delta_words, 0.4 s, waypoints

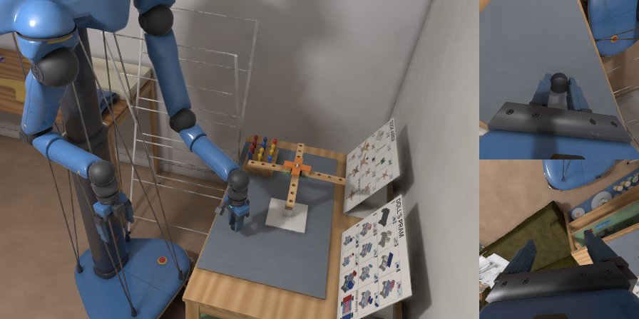R -326 1032 893, 11 99 -8, 58 0 81, 94. L 65 1149 1037, 1 100 -1, -56 1 83, 33. Base. Camera 2004, 4 63 78, 100 -7 0

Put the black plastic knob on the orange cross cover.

R right 0 L right 68 up 127 away 29 tipnear 2 ccw 14 tipright 2 close 32 B500500500
